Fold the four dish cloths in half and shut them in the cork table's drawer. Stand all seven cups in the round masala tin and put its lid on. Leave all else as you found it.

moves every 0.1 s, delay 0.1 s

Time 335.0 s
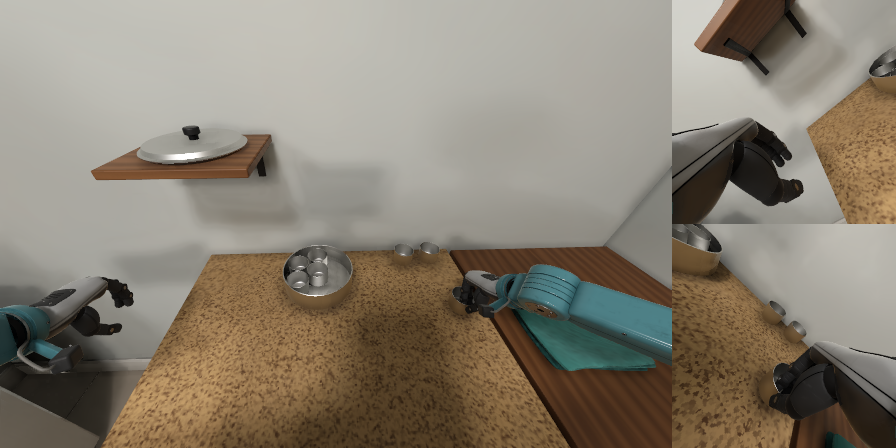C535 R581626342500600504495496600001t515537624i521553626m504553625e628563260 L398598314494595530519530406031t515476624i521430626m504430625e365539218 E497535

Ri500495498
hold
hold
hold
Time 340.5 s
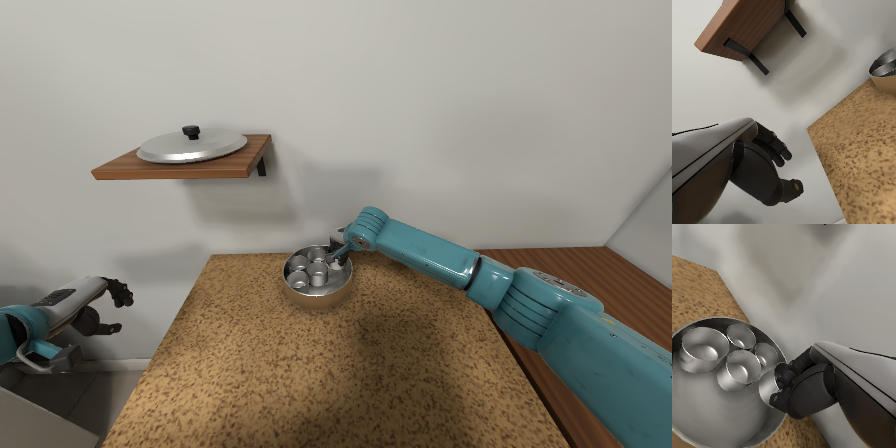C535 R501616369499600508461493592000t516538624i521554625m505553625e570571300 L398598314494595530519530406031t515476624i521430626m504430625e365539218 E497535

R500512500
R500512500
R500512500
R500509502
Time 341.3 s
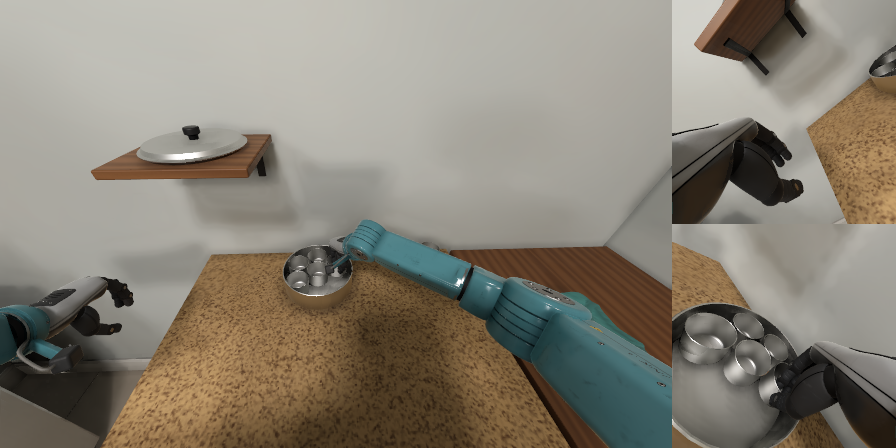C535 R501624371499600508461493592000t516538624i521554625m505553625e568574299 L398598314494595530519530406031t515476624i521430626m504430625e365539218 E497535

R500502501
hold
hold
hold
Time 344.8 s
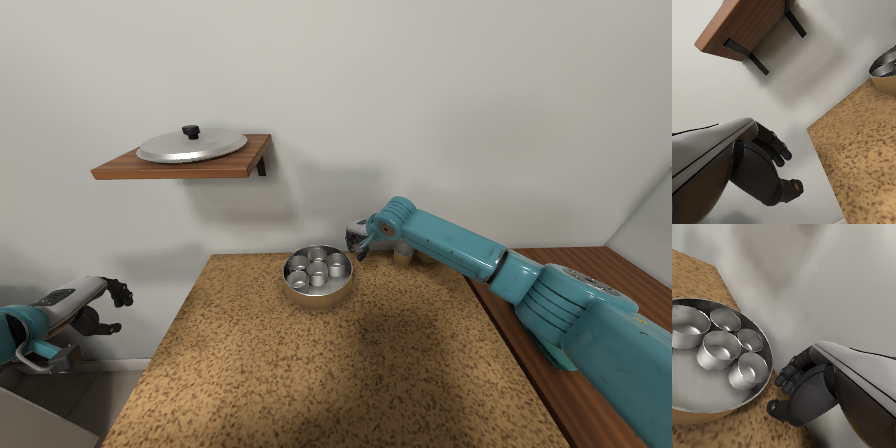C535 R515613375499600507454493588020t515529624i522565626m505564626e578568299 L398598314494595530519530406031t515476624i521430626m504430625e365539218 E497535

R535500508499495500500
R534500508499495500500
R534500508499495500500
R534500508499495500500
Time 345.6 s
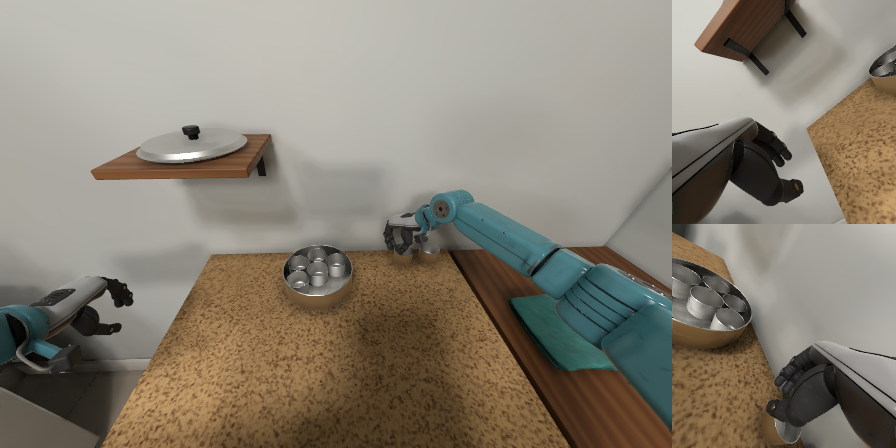C535 R544613382498600504441496581020t515529624i522565626m505564626e589566296 L398598314494595530519530406031t515476624i521430626m504430625e365539218 E497535

R523507506
R519510504500499500500
R515512503
R512512503
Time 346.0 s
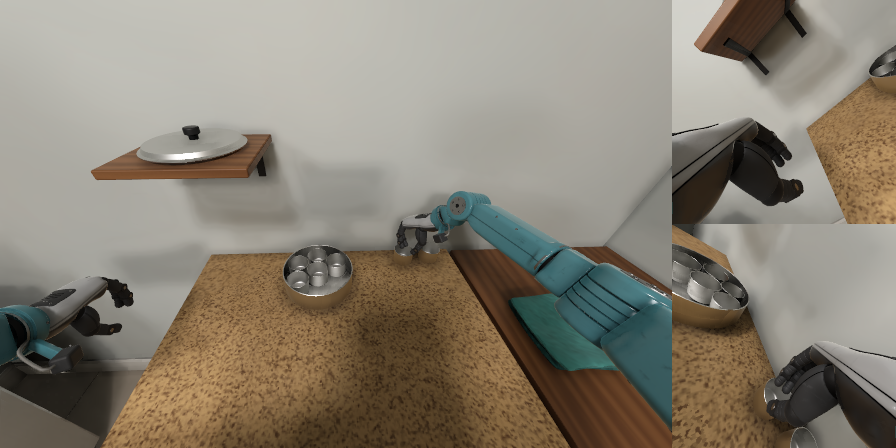C535 R553617384497600503439496579020t515529624i522565626m505564626e589566297 L398598314494595530519530406031t515476624i521430626m504430625e365539218 E497535

R506508502
hold
R500500500
hold
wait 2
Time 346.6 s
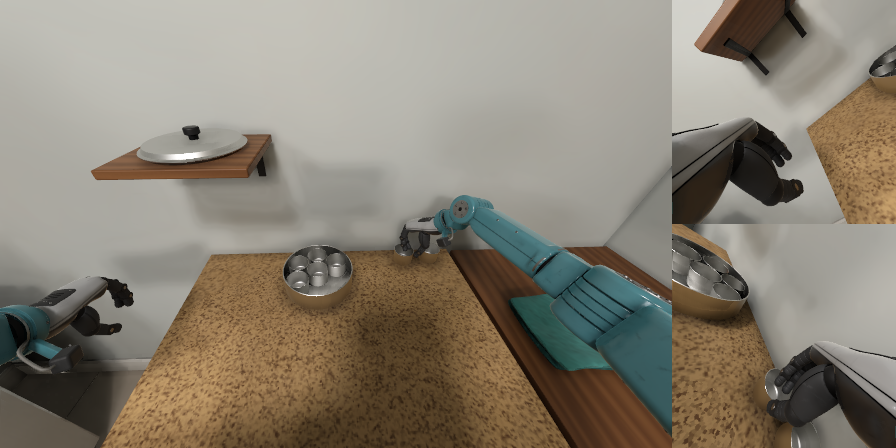C535 R555619385498600503439496579020t515529624i522565626m505564626e588567297 L398598314494595530519530406031t515476624i521430626m504430625e365539218 E497535

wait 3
R501506501
R501513501
R501516501
R501514501
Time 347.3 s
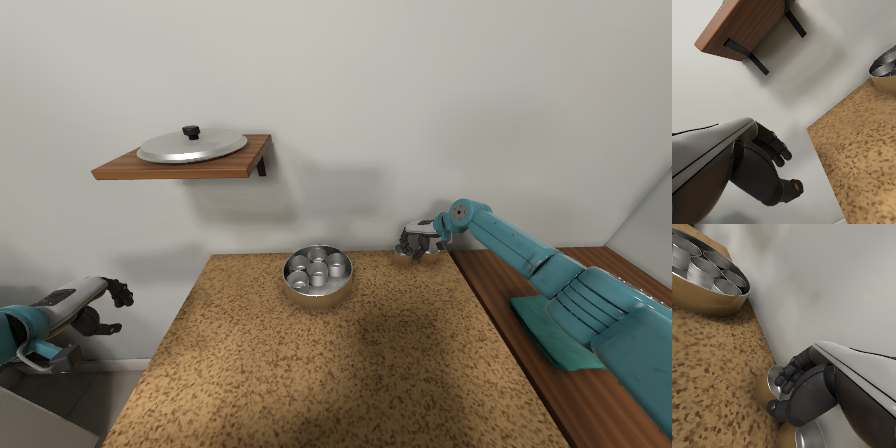C535 R556623385498600503439496579020t515529624i522565626m505564626e587568297 L398598314494595530519530406031t515476624i521430626m504430625e365539218 E497535

R501509500
hold
hold
Rt500503501i500496500m500496500
Rt500505501i500494500m500494500
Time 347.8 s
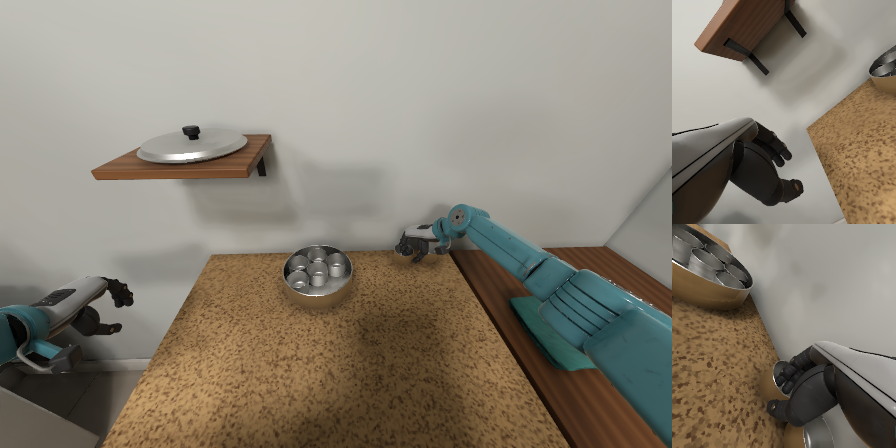C535 R556626385498600503439496579020t515529624i522565626m505564626e585569297 L398598314494595530519530406031t515476624i521430626m504430625e365539218 E497535

Rt500505500
Rt500506500i500494500m500494500
Rt500506500i500494500m500494500
Rt500505500i500494500m500494500
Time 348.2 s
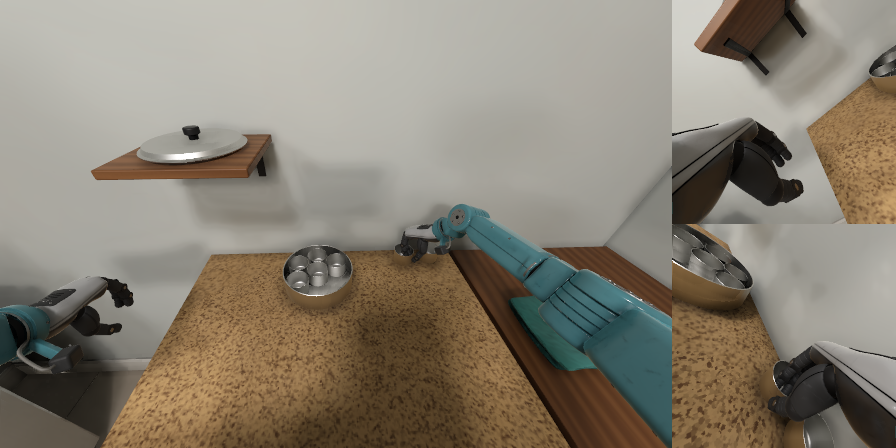C535 R556626385498600503439496579009t515534625i522559626m505558626e585569297 L398598314494595530519530406031t515476624i521430626m504430625e365539218 E497535

Rt500506499i499494499m500494499
Rt500504499i499497499m500498499
Rt501509497i499495498m500498498
Rt501514495i499493497m500497498
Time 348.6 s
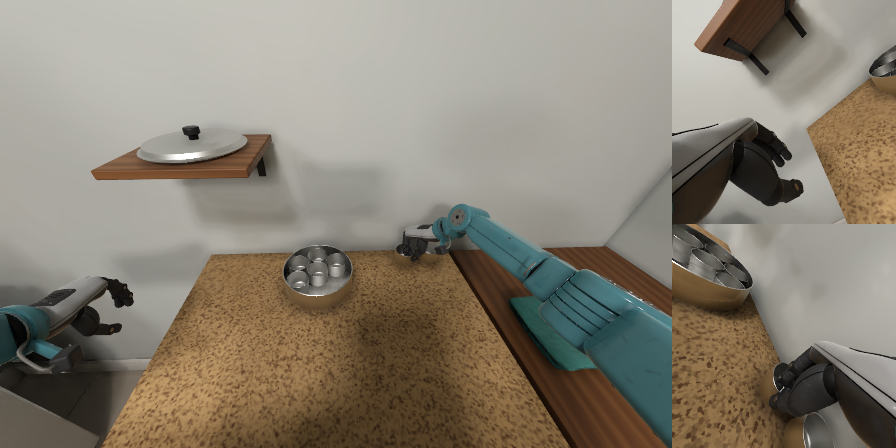C535 R556626386498600503439496579001t515537625i521554626m505553626e585569297 L398598314494595530519530406031t515476624i521430626m504430625e365539218 E497535

Rt501515495i500492497m500496498
Ri500491497m500495498
hold
Ri499491496
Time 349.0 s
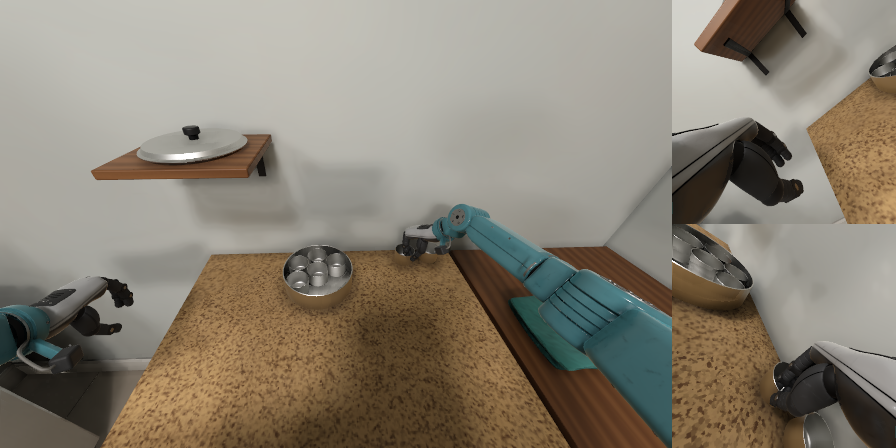C535 R556626385498600503439496579000t515539625i522554626m504554626e585569297 L398598314494595530519530406031t515476624i521430626m504430625e365539218 E497535

hold
hold
R500493500
R500486500
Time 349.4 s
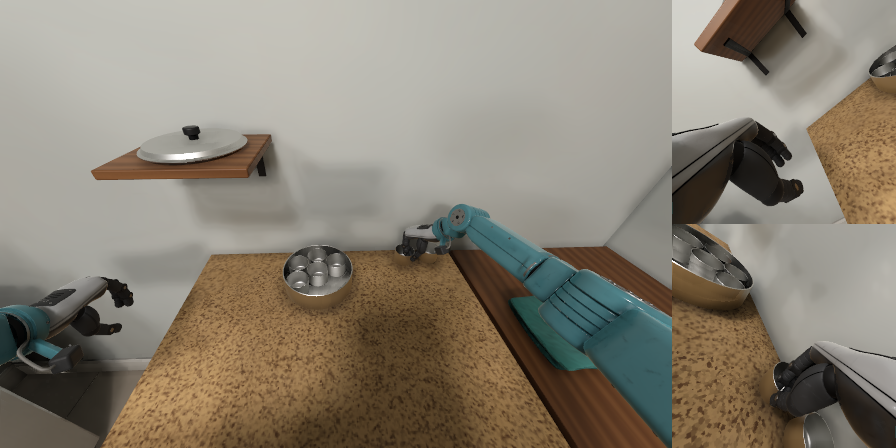C535 R556626385498600503439496579000t515539625i521553625m504554626e585569297 L398598314494595530519530406031t515476624i521430626m504430625e365539218 E497535

R500482500
R499482499
R497480499
R495480498
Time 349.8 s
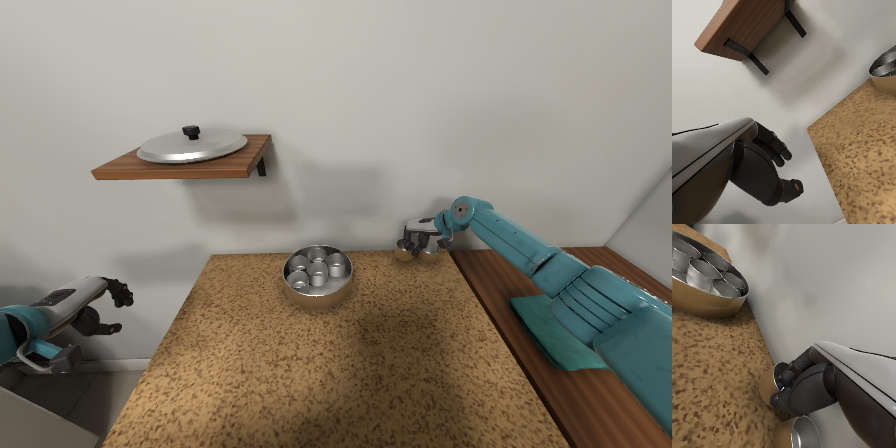C535 R556618385498600503439496579000t515539625i521553625m504554626e589566297 L398598314494595530519530406031t515476624i521430626m504430625e365539218 E497535

R493482496
R489485494500499500500
R484489492499494500500
R479493490499489500500e498496502
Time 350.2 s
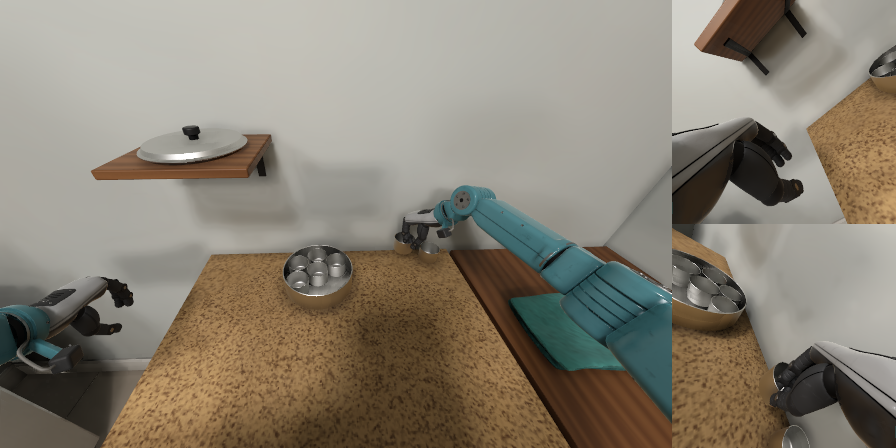C535 R553612384498600503438496579000t515539625i521553625m504554626e591565296 L398598314494595530519530406031t515476624i521430626m504430625e365539218 E497535

R474496487499486501500e496497503
R473498486499485501500
R472499485499485501500
R471500485499485500500
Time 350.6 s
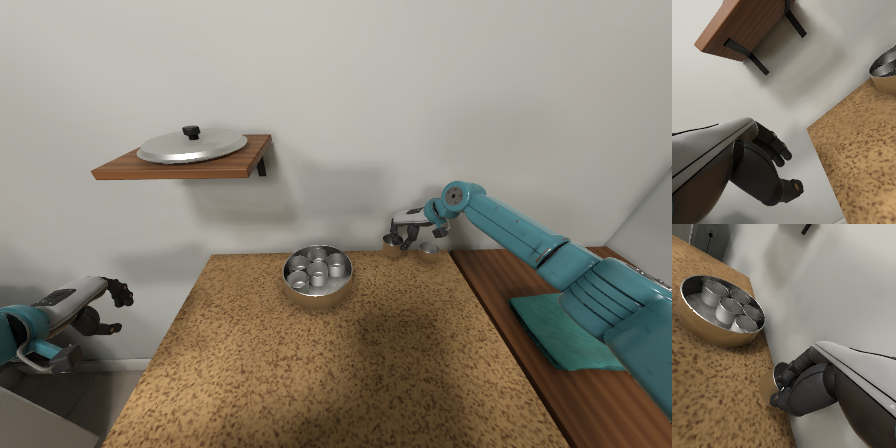C535 R543610378497600502425497566000t515539625i521553625m504554626e589564297 L398598314494595530519530406031t515476624i521430626m504430625e365539218 E497535

R471500485499486500500
R471500485499486501500
R471500485499486501500
R472499486499485501500
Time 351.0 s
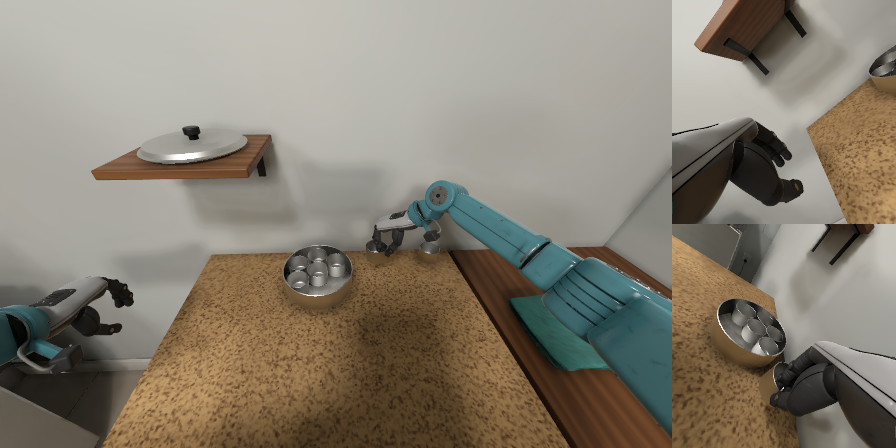C535 R529610371496600499411497546000t515539625i521553625m504554626e583565299 L398598314494595530519530406031t515476624i521430626m504430625e365539218 E497535

R472499486499485500500
R471499486499486500500
R471500485499486501500
R472499485499486501500
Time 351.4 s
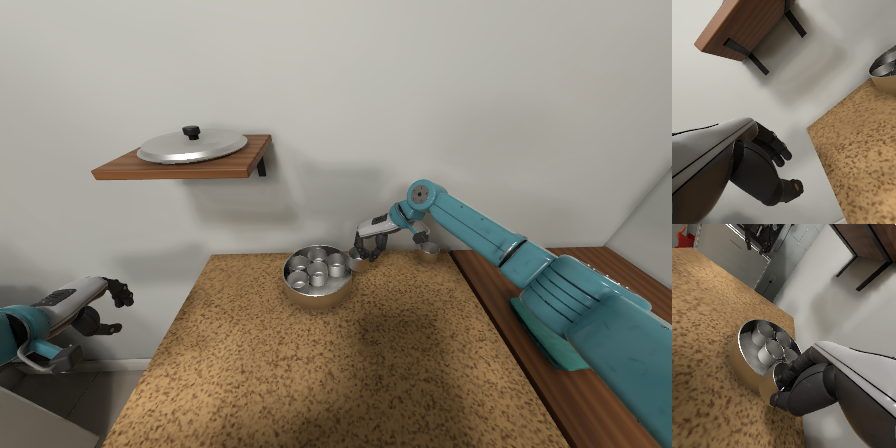C535 R518609365496600498404497529000t515539625i521553625m504554626e578565300 L398598314494595530519530406031t515476624i521430626m504430625e365539218 E497535

R472499486499486500500
R472499486499486500500
R473500486499485501500
R476501487499486501500
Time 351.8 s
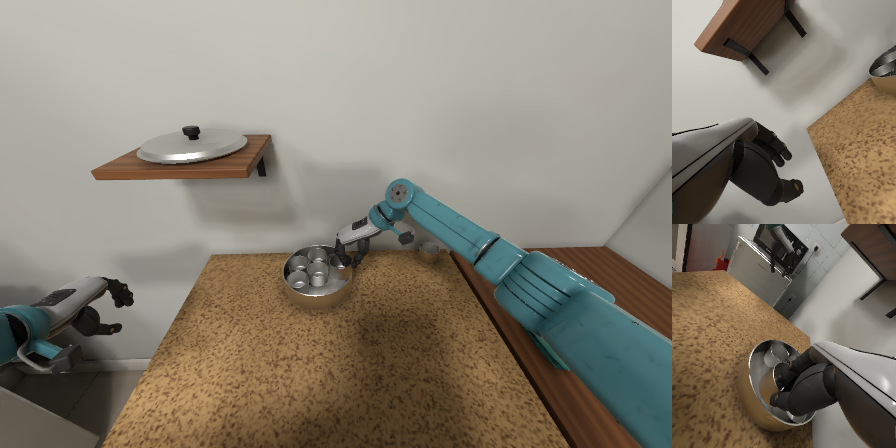C535 R506609359496600495400497508000t515539625i521553625m504554626e569565302 L398598314494595530519530406031t515476624i521430626m504430625e365539218 E497535

R480502490499492500500
R483502492e493499501
R487503493500500500500e498501500
R490504495e499502499
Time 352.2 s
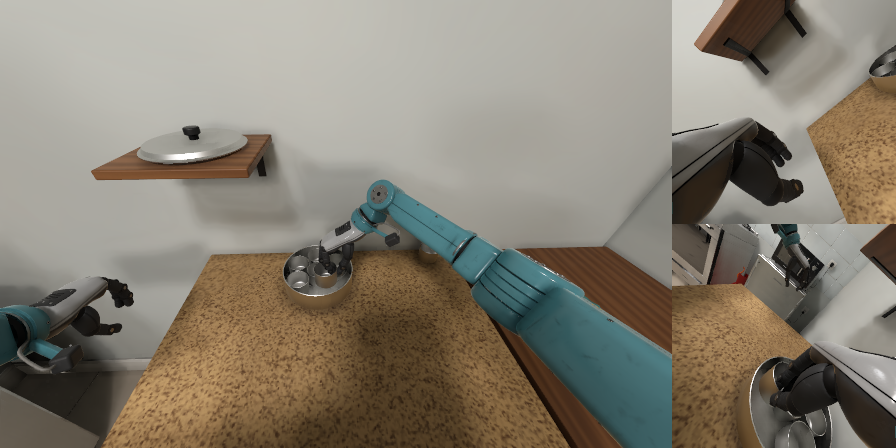C535 R498610354497600494400496495000t515539625i521553625m504554626e562564303 L398598314494595530519530406031t515476624i521430626m504430625e365539218 E497535

R494503496
Rt500514495i499492497m500494497
R500500500
hold
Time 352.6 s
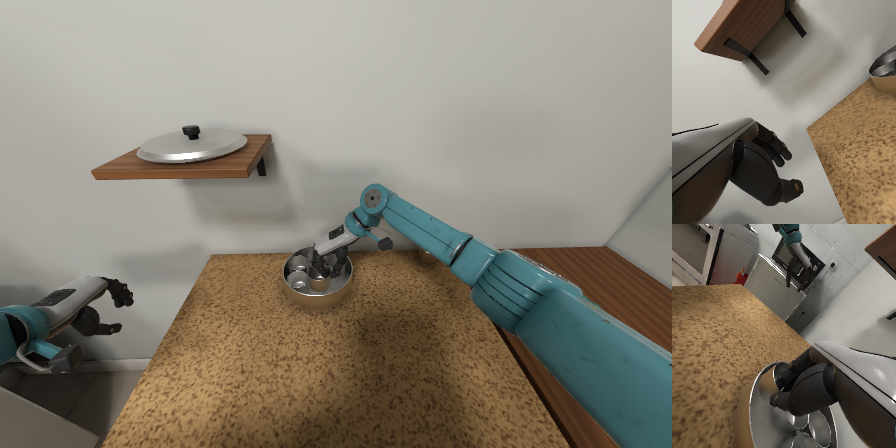C535 R495611352497600494400496495000t515539625i521553625m504554626e562565302 L398598314494595530519530406031t515476624i521430626m504430625e365539218 E497535

hold
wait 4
R500503500502500501500
R500505500504500502500
R500506500503500502500
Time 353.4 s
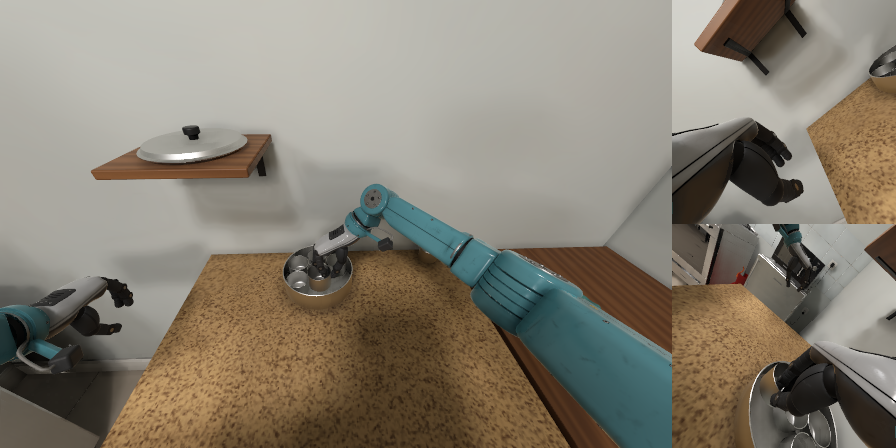C535 R495611352496600495400496495000t515539625i521554625m504554626e562566302 L398598314494595530519530406031t515476624i521430626m504430625e365539218 E497535

R500507500
R500507499
R500507500
R500509500
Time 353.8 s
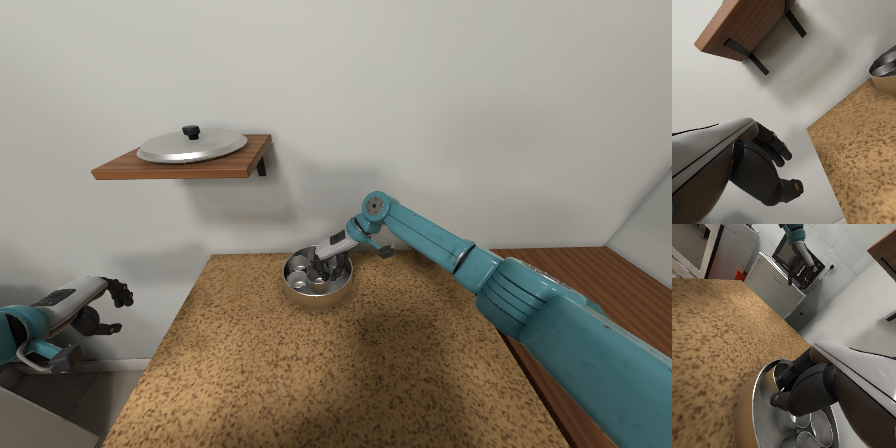C535 R495614352494600497400494495000t515539625i521554625m504554626e564568301 L398598314494595530519530406031t515476624i521430626m504430625e365539218 E497535

R500511500
R500512500
R500512500
R500512500
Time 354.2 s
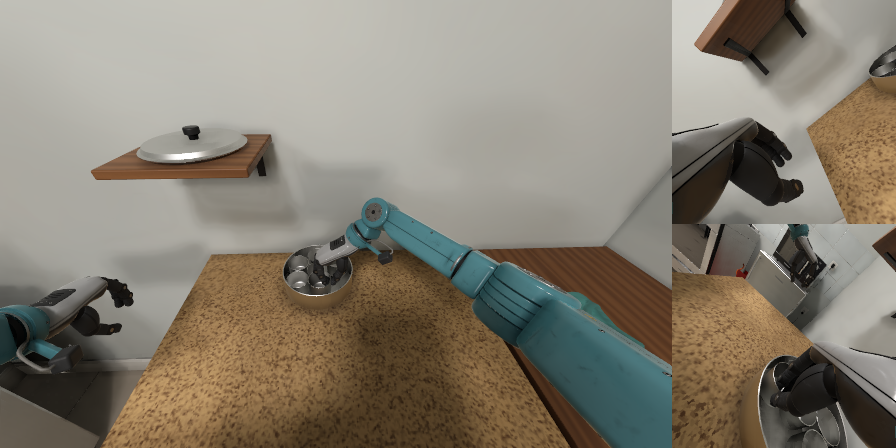C535 R495618352494600497400494495000t515539625i521554625m504554626e563570301 L398598314494595530519530406031t515476624i521430626m504430625e365539218 E497535

R500511500
R498509499
R496506498
R495504498
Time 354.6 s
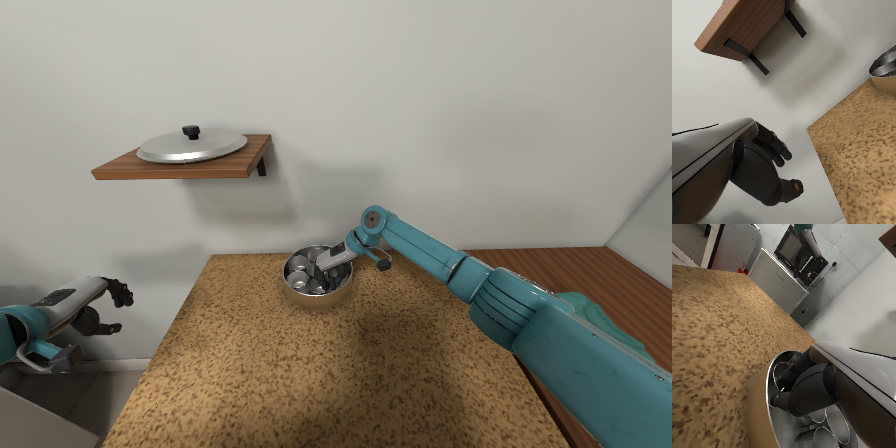C535 R494623352494600497400494495000t515539625i521554625m504554626e561572300 L398598314494595530519530406031t515476624i521430626m504430625e365539218 E497535

R495503499
R497502499
R499502500
hold
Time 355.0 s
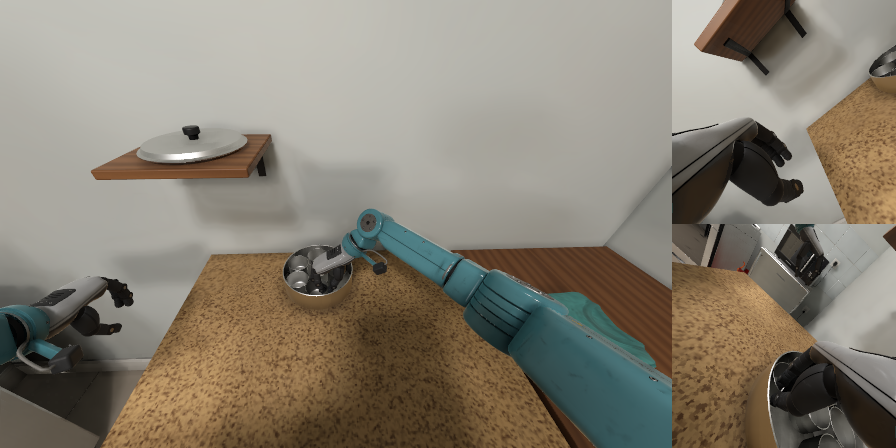C535 R492624351494600497400494495000t515539625i521554625m504554626e560572300 L398598314494595530519530406031t515476624i521430626m504430625e365539218 E497535

hold
hold
hold
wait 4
Rt500508498i500496499m500497499
